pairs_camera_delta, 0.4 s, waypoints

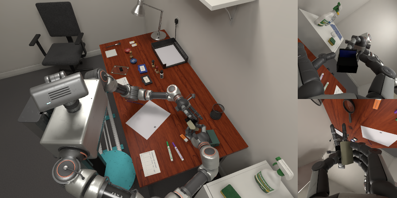R 257 168 1051, -9 -42 90, -70 67 25, 25, tips 0 -23 145, 23 16 146, 0 20 146, -23 20 146. L 259 114 1079, 42 70 -58, -57 -29 -77, 57, tips 0 38 135, 23 -102 129, 0 -37 136, -23 -102 129. Base. Camera 1203, -5 -61 -79

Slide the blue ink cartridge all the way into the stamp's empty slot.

R: position x=+0 y=+0 z=+0 grip=-15 thumb thumb_x=+0 thumb_y=+25 thumb_z=-11 index index_x=+0 index_y=-14 index_z=-6 middle middle_x=+0 middle_y=-15 middle_z=-5 ring ring_x=+0 ring_y=-15 ring_z=-5 | L: position x=-24 y=-45 z=+36 rotation rx=+0.0 ry=+0.1 rz=+0.0 grip=+1 thumb thumb_x=+0 thumb_y=+0 thumb_z=+0 index index_x=+0 index_y=+0 index_z=+1 middle middle_x=+0 middle_y=+0 middle_z=+0 ring ring_x=+0 ring_y=-1 ring_z=+0 | base forward=+0 left=+0 turn_left=+0.0
